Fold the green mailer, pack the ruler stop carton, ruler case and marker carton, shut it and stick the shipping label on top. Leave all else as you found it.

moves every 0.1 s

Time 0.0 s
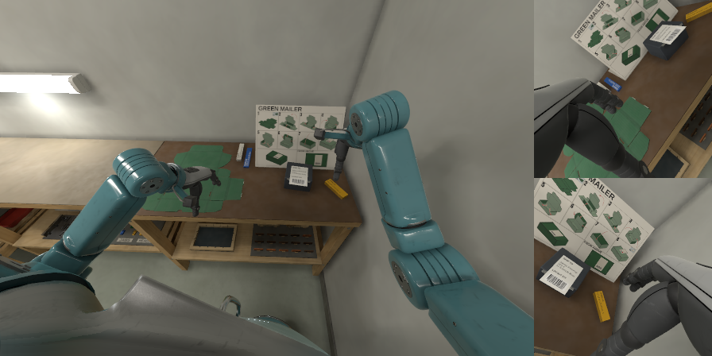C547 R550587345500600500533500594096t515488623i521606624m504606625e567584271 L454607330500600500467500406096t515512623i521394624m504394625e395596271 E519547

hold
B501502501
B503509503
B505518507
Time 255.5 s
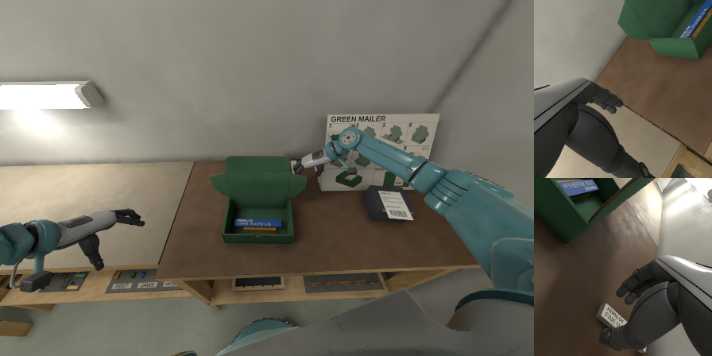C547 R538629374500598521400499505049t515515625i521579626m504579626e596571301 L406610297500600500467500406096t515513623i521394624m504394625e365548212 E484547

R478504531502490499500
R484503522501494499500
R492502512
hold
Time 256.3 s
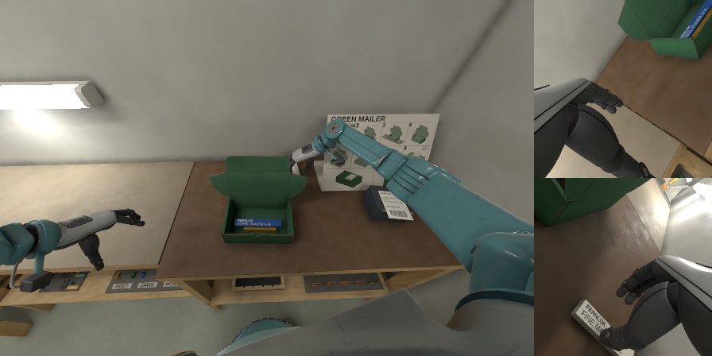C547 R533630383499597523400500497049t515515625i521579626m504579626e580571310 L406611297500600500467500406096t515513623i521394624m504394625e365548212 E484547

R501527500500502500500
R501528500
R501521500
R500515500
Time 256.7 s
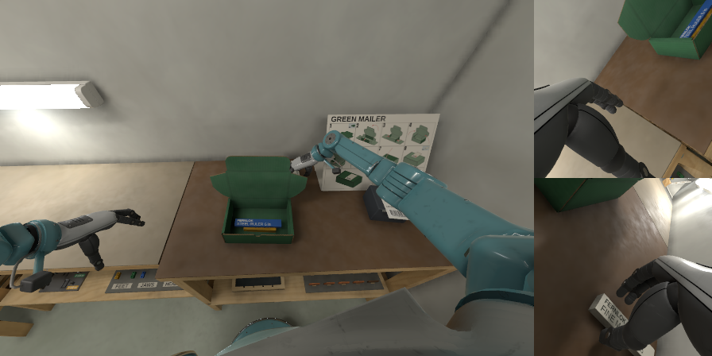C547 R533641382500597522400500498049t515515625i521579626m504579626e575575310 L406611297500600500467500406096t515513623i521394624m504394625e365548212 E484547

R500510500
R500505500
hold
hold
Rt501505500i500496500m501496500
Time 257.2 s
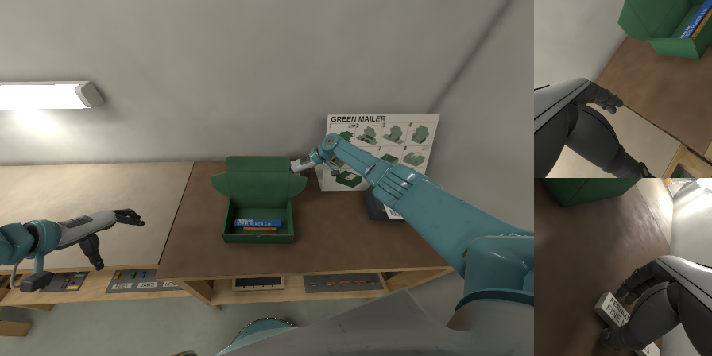C547 R533643382500597523400500498049t515515625i521579626m504579626e573576310 L406611297500600500467500406096t515513623i521394624m504394625e365548212 E484547

Rt501508500i500494500m501494500
hold
Rt500506500i500493500m500494500
Rt500505500i500493500m500494500
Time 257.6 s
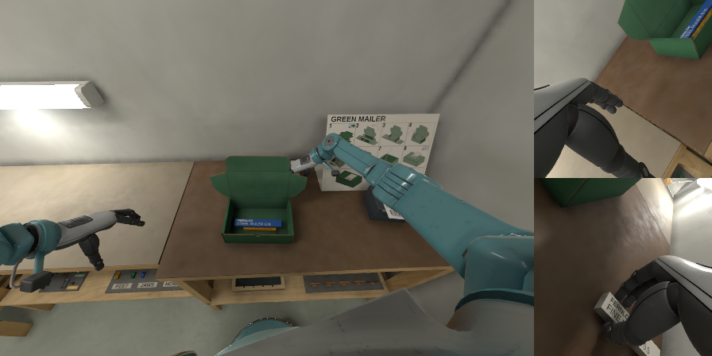C547 R533643382500597523400500498033t515523625i521571626m504571626e573576310 L406611297500600500467500406096t515513623i521394624m504394625e365548212 E484547

Rt500505500i500493500m500494500
Rt500505500i500493500m500494500
Rt500506500i500493500m500494500
Rt499503499i500493499m500494499
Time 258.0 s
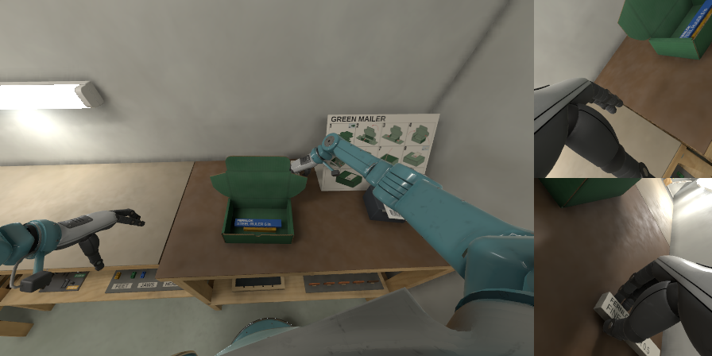C547 R533643382500597523400500498023t516527625i521565626m504565626e573576310 L406611297500600500467500406096t515513623i521394624m504394625e365548212 E484547

Rt500504499i500496499m500499499
Rt501511497i499493498m500498499
Rt502518495i499491497m500497498
Rt502519494i499490496m500495498
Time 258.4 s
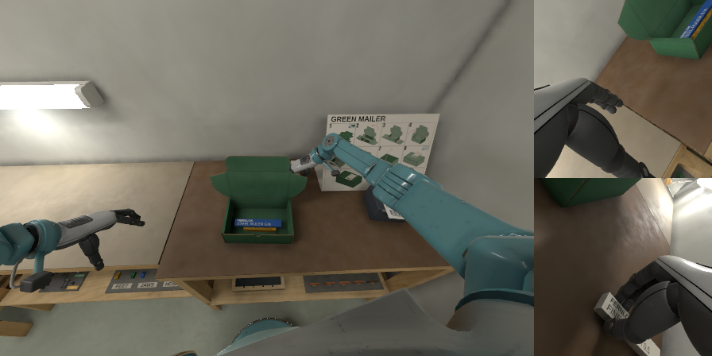C547 R533643382500597523400500498021t515528624i521563626m504565625e573576310 L406611297500600500467500406096t515513623i521394624m504394625e365548212 E484547

Ri499488496m500494498
Rt501517495
hold
hold
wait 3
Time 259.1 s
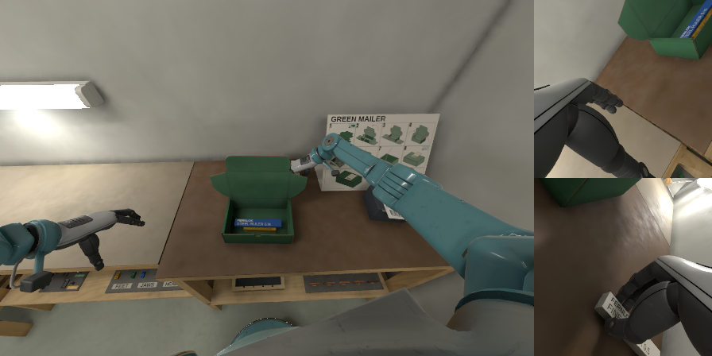C547 R533643382500597523400500498021t515528624i521564626m504564625e573576310 L406611297500600500467500406096t515513623i521394624m504394625e365548212 E484547

R500495499
R503489496e516495498
R513484484
R522481471
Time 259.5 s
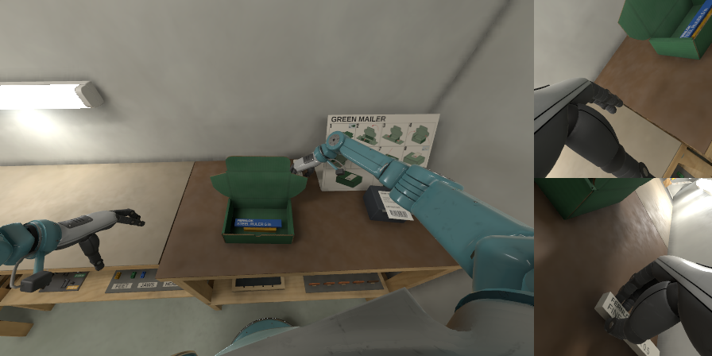C547 R536638378500597523400501498021t515528624i521564626m504564625e581574308 L406611297500600500467500406096t515513623i521394624m504394625e365548212 E484547

R526480462
R525478460
R521477458
R518476457
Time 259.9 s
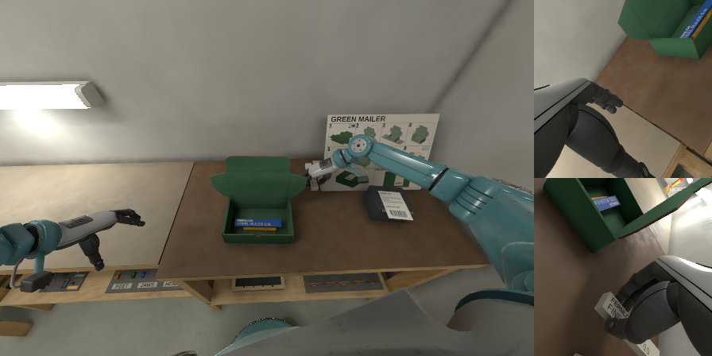C547 R546629360500597523400501498021t515528624i521564626m504564625e604570295 L406611297500600500467500406096t515513623i521394624m504394625e365548212 E484547

R514476456499504501500
R509476456499509501500
R501478457499513500500
R493480460499516500500
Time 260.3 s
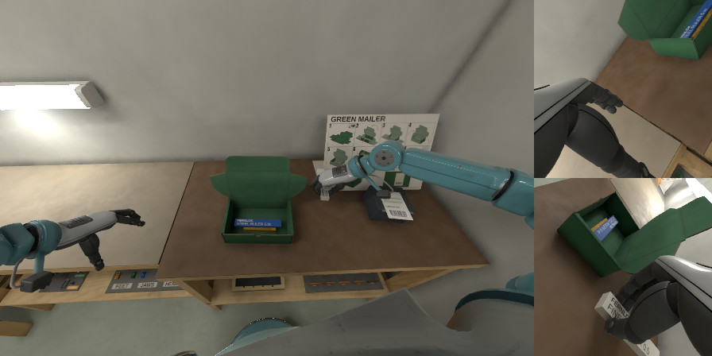C547 R548619342504597523401501513021t515528624i521564626m504564625e619559283 L406611298500600500467500406096t515513623i521394624m504394625e365548212 E484547

R486484464499518500500
R481487469499519500500
R477490474499519501500
R474493479500519501500
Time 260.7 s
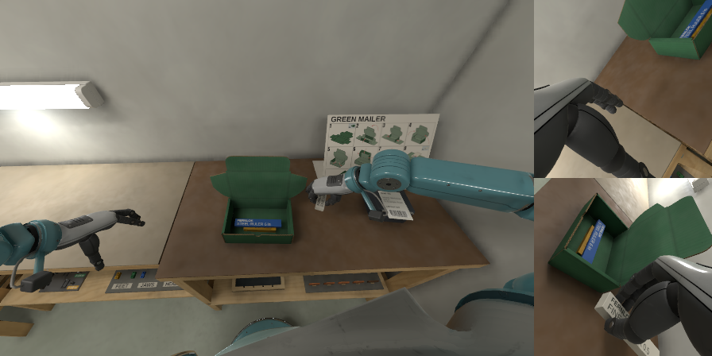C547 R540614329509597520408501540021t515528624i521564626m504564625e622555279 L406611298500600500467500406096t515513623i521394624m504394625e365548212 E484547

R472495484500519501500e484523515
R471496488500519500500
R471498491500519500500
R472500493500518500500
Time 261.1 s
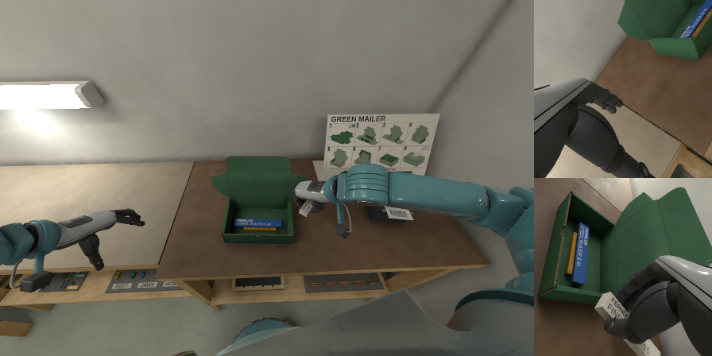C547 R528612324514597517423500564021t515528624i521564626m504564625e613567287 L406611297500600500467500406096t515513623i521394624m504394625e365548212 E484547

R481500496500512500500
hold
hold
hold
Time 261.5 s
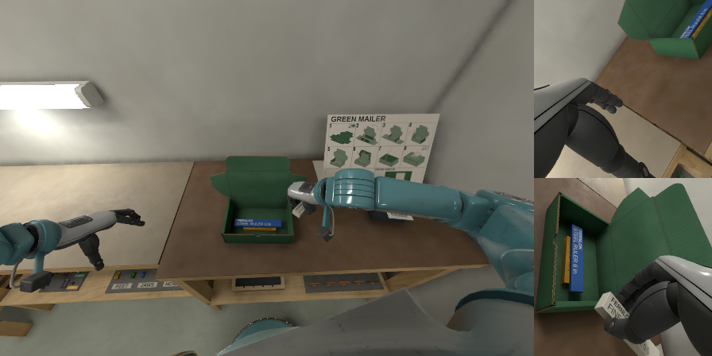C547 R524612324516597516428500569021t515528624i521564626m504564625e607574290 L406610297500600500467500406096t515513623i521394624m504394625e365548212 E484547

R480502496500507500500
R461503493500514500500
R455504494500518500500
R460504497500519499500
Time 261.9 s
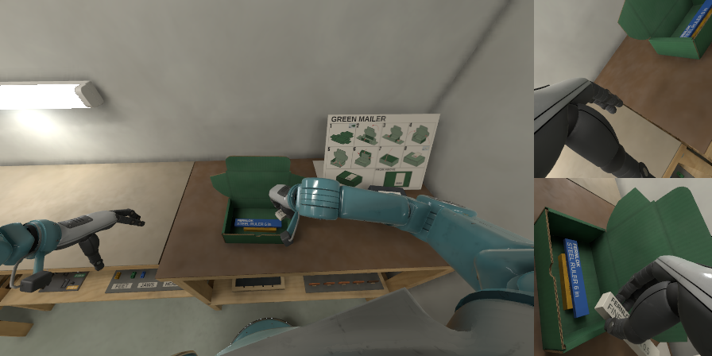C547 R510614321518598512443500582020t515528624i521564626m504564625e589585296 L406611297500600500467500406096t515513623i521394624m504394625e365548212 E484547

R465505499500519500500
R467506502501519500500
R468508504501519500500e450509504
R468510505500518500500
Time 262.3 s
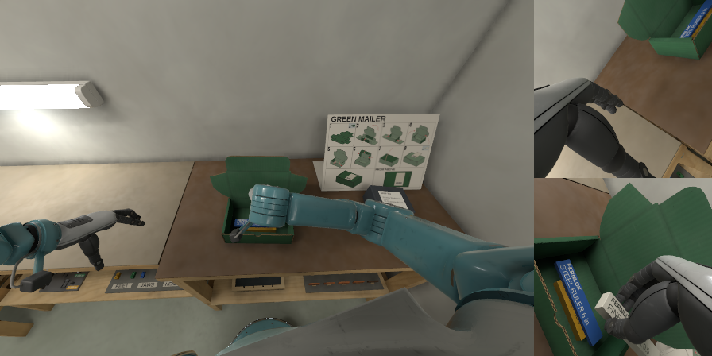C547 R496617323521597507469500595020t515528624i521564626m504564625e565592299 L406611297500600500467500406096t515513623i521394624m504394625e365548212 E484547

R469513507500518500500
R469517508500518500500e457500498
R470521509501518500500e460497498
R472523509501516500500
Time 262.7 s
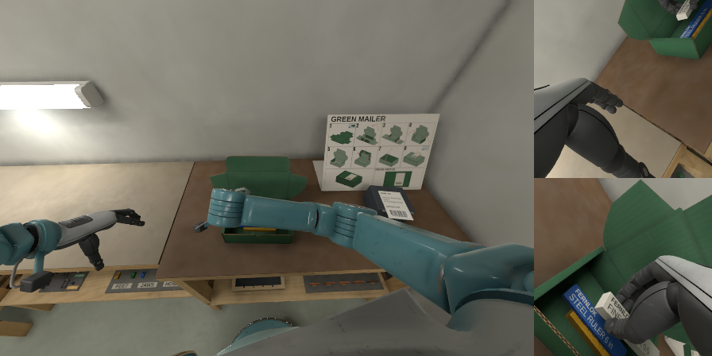C547 R483625326523597501496500600021t515528624i521564626m504564625e546593299 L406611297500600500467500406096t515513623i521394624m504394625e365548212 E484547

R483524506500510500500
R494523502
R500519500
R500513500
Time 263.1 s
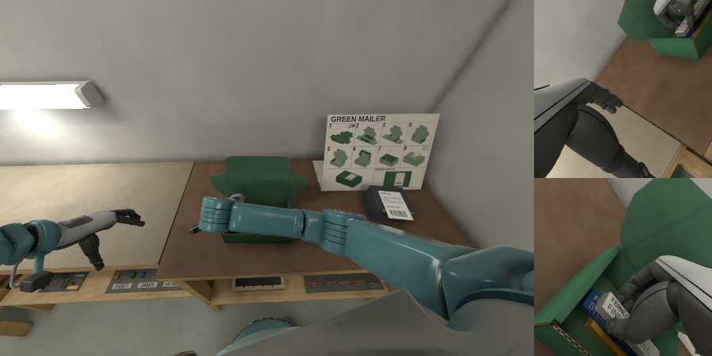C547 R480633327523597499502500600021t515528624i521564626m504564625e541594295 L406610297500600500467500406096t515513623i521394624m504394625e365548212 E484547

R500509500
R500506500
R501503500
hold
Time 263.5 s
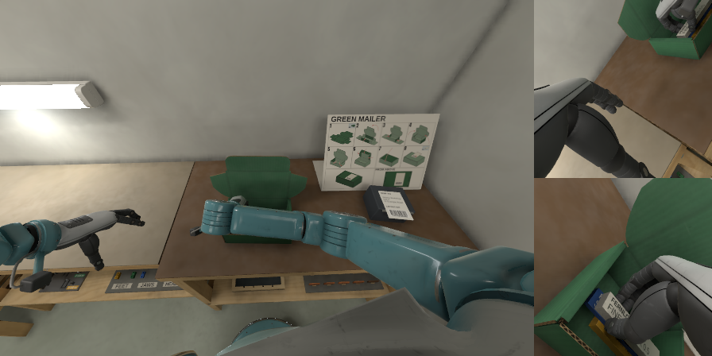C547 R480635327523597499501500600020t515528624i521564626m504564625e541595295 L406611297500600500467500406096t515513623i521394624m504394625e365548212 E484547

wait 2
R500500501t500508498i500494498m500497499
Rt501500500i500499500m500499500
Rt500499500i500501500m500501500
R500499501t500499500i500502500m500502500
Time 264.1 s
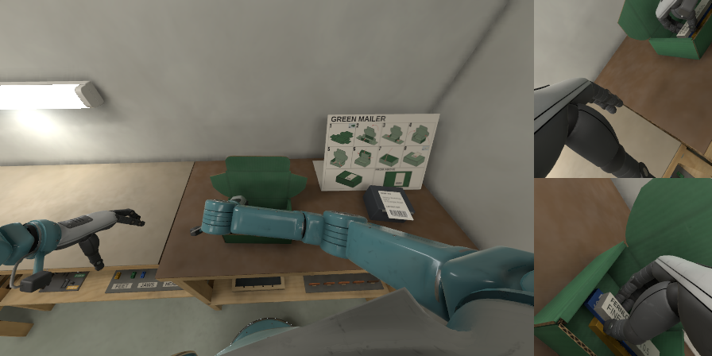C547 R480635327523597499501500600024t515526625i521565626m504565626e541595295 L406611297500600500467500406096t515513623i521394624m504394625e365548212 E484547

R500492501t500499500i500503500m500503500
R500484501t500498500i500503500m500503500
R501475500t500492500i500509500m500508500
R502471500t500491500i500510500m500509500e502480520
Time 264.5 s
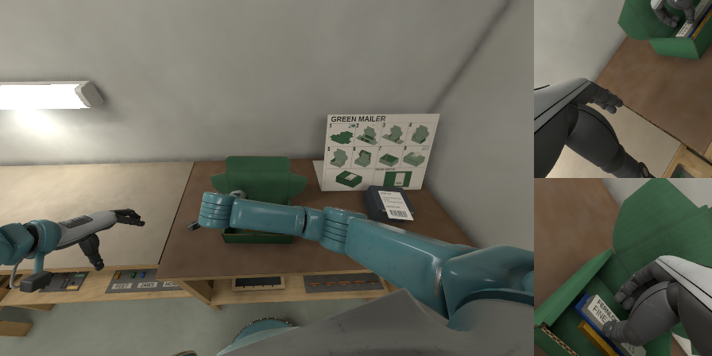C547 R480627327523597499501500600034t515522625i521571626m504571626e541594296 L406611297500600500467500406096t515513623i521394624m504394625e365548212 E484547

R502480500t500493500e503478521
Re501489511
R500499500
hold
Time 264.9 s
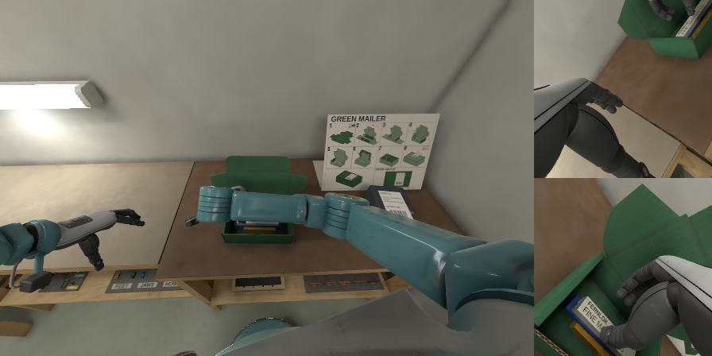C547 R481624328523597499501500600044t515517624i521577626m504576626e542588302 L406610297500600500467500406096t515513623i521394624m504394625e365548212 E484547

Ri500499500
hold
B499502496
B495506482
B490512464
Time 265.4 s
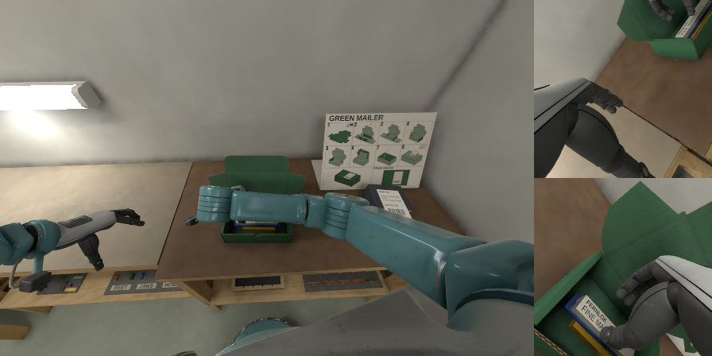C547 R481624327523597499501501600044t515517624i521576626m504576626e541588302 L406610297500600500467500406096t515513623i521394624m504394625e365548212 E484547

B486517450
B484521441
B483522439
B485520444
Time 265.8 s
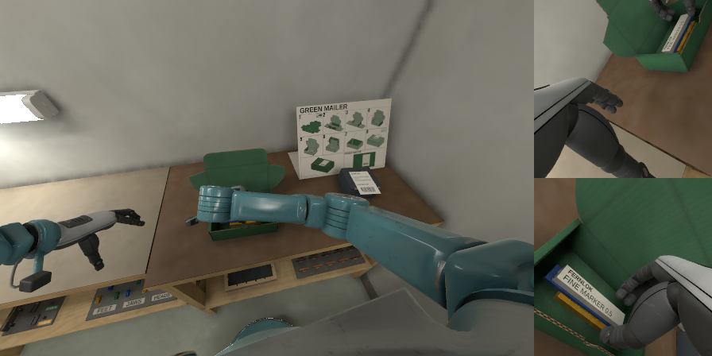C547 R481624328523597499501500600044t515517624i521576626m504576626e542588302 L406610297500600500467500406096t515513623i521394624m504394625e365548212 E484547

B488515455
B492509471
B497503488
hold
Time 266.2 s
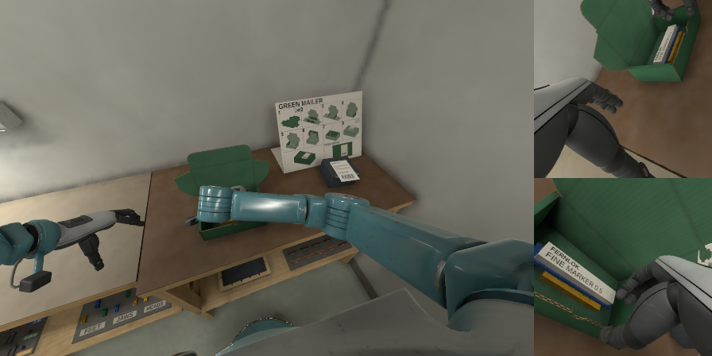C547 R481624328523597499501500600044t515517624i521576626m504576626e542588302 L406610297500600500467500406096t515513623i521394624m504394625e365548212 E484547

hold
hold
hold
R502481501500500507500t500501500i500498500m500499500e511491510 L507480507501498500500t500492502i500503501m500503500
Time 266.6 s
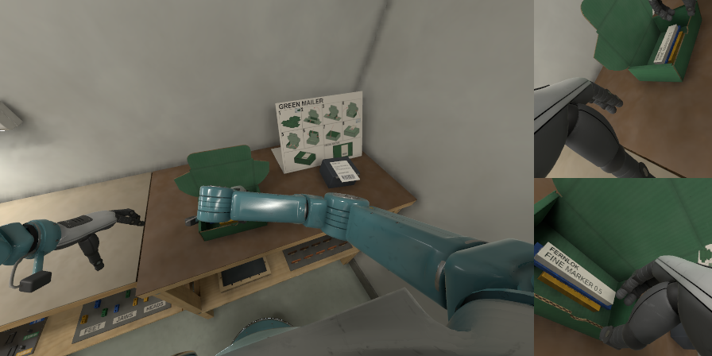C547 R481624328523597499501500600044t515517624i521576626m504576626e542588302 L406610297500600500467500406096t515513623i521394624m504394625e365548212 E484547

R505462504500501515500t500505499i500495499m500498499e522483518 L515462516502496500500t500486501i500509501m500509500
R509454508501501518500t500502500i500498500e528477521 L523457523502495501500t500484501i500514501m500512500
R511455512500500518500e530481516 L527464528502495501500t500488500i500513500m500512500
R514458517500500517500m500499500e532488509 L530469532503495500500t500489500i500511500m500512500
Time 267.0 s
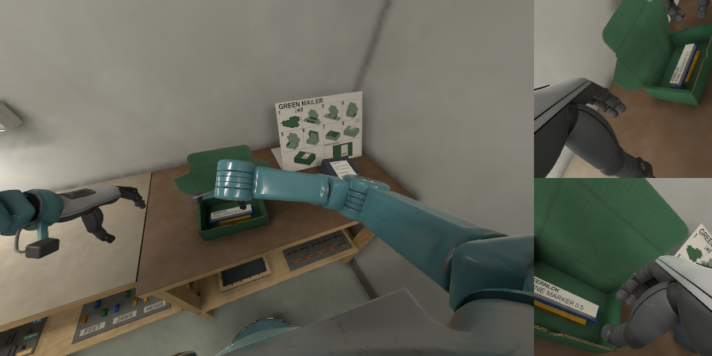C547 R483606331499600500502500600040t515519624i521573626m504574625e553580309 L415594306499600503473502404075t515497624i521408625m504405625e365548223 E484547

R517462521500501517500e534492505 L532472534503495500500t500487500i500512500m500512500
R520467525500501518500 L534474534502495500500t500487500i500512500m500512500
R523472529500501518500 L535476535502496500500t500489500i500512500m500512500
R525478533500501518500 L534478536503496501500t500492500i500507500m500512500
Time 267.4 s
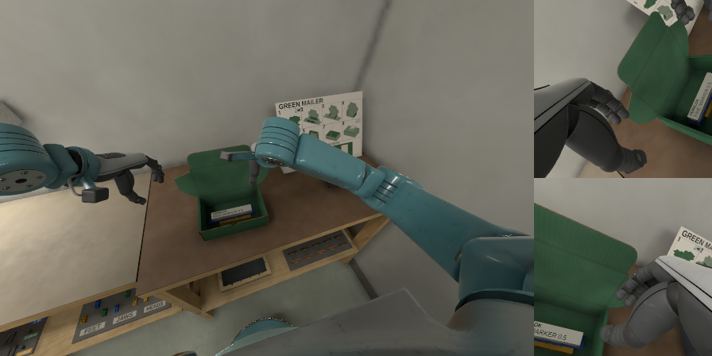C547 R490592341473596501503500600040t515519624i521574626m504574625e568578310 L429583321499600506480506402048t515483624i521422625m504420625e372549245 E484547

R526485535501501518500 L535479536503495501500t500495499i500504499m500502499
R527493537501500517500e537507483 L535481537503495500500t500501500i500502500m500501500
R528502537501500518500 L536483537503495500500t500501500m500501500
R526515534501501518500 L536487537503495501500t501490498i500508499m500506499e535489539
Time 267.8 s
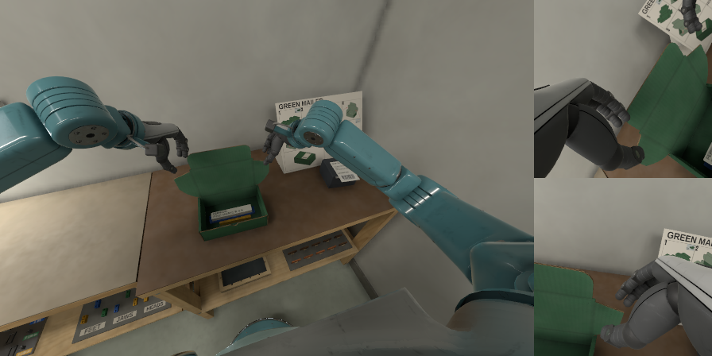C547 R501588356449586502503500600040t515519624i521574626m504574625e584580303 L444575337498600509487509401040t515480624i521426625m504424625e385547265 E484547

R523527529501501518500 L536491537503495501500t500499500i500502500m500502500
R516538521501501518500 L534503535503495500500t500496500i500503500m500501500
R511542513500501517500 L529514530503496500500t499504501i500498501m500500501
R505535505500501513500 L516514518
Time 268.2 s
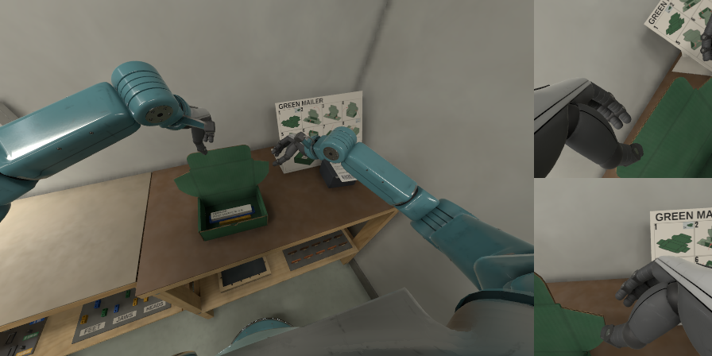C547 R507601366429570503504500600040t515519624i521574626m504574625e593587292 L459575351497599512494512401033t515476624i521429625m504427625e401545278 E484547

R502523501501501509500 L505506506502499500500t500502500
R499512499
hold
hold
